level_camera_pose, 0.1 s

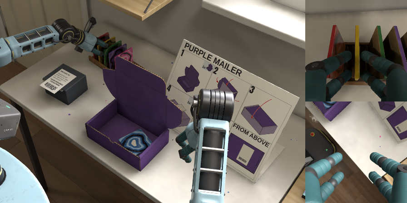R 117 795 631, -5 97 25, 98 0 19, 43, tips 19 -30 131, 19 30 131, -19 30 131, -19 -30 131. L -202 978 1296, 50 71 50, 71 0 -70, 13, tips 19 15 131, 19 -15 131, -19 -15 131, -19 15 131. Base. Camera 1061, 0 70 71, 100 0 0
R529699408495597525598500519043t500500500i500500500m500500500r500500500 L449745574550571550571500430013t500500500i500500500m500500500r500500500 B500500500

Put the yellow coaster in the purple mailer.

Ri500501501m500501501r500499501 L450745574550571550571500430003t500495500i500505500m500505500r500495500
